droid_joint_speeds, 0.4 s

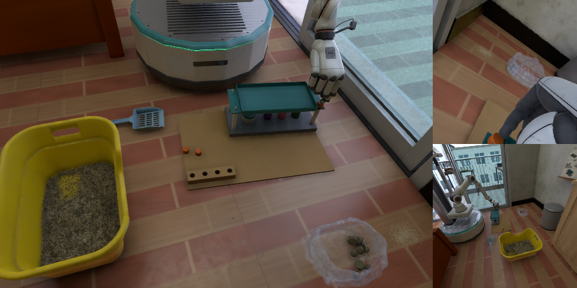R joints -48 52 106 89 -33 -30, 536 382 180, 3 -2 -100, 100 -1 3, 16, tips 21 40 176, 22 93 179, 9 62 106, -14 57 94, -30 55 85. Torso joints 24. Base. Camera 1289 -137 895, -61 11 -78, 14 99 4

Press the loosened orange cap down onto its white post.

[0.05, 0.04, -0.07, -0.03, 0.03, -0.04, 0.88, 0.000, 0.000, 0.000, 0.000, 0.000, 0.000, 0.000, 0.000, 0.000, 0.000, 0.000, 0.000, 0.000, 0.000, 0.000, 0.000, 0.000, 0.000, 0.000]
